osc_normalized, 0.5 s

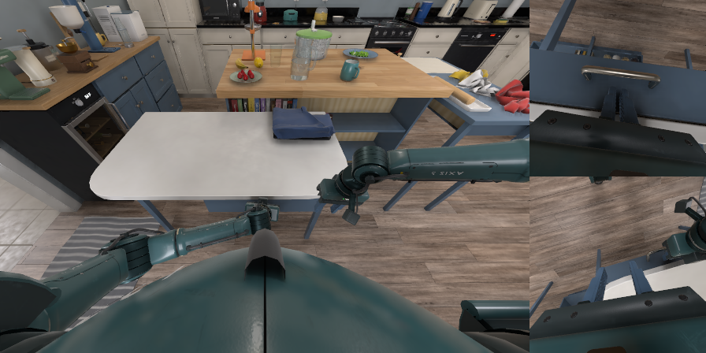R 382 -181 882, 11 14 -98, 0 99 14, 41. L 479 4 747, 70 -6 -71, 12 99 4, 8. Base. Head 0 49. Camera 106 0 1340, 66 0 -75, 0 -100 0

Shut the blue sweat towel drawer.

[0.013, -0.005, 0.029, -0.018, -0.025, 0.000, -0.46, -0.204, 0.017, 0.041, -0.001, 0.024, -0.005, 0.45, 0.000, 0.000, 0.000, 0.000, 0.000]
